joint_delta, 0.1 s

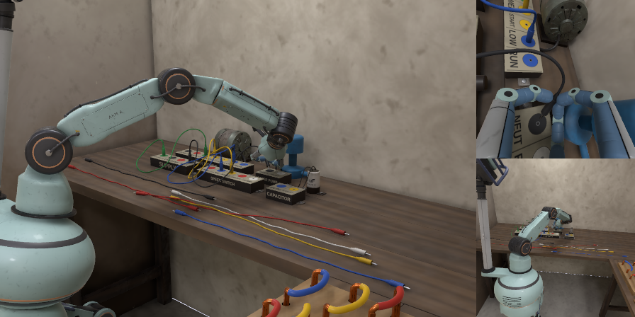R joints 32 50 59 65 72 -30, 649 -186 62, 48 64 -60, 84 -54 9, 6, tips 0 -13 132, 6 7 130, -6 8 131. Torso joints 134. Base. Camera -760 -1315 560, 72 64 -26, 66 -75 -1

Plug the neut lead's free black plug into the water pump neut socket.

R504501500501503497494t500508496i493493493m507492493 B500500500
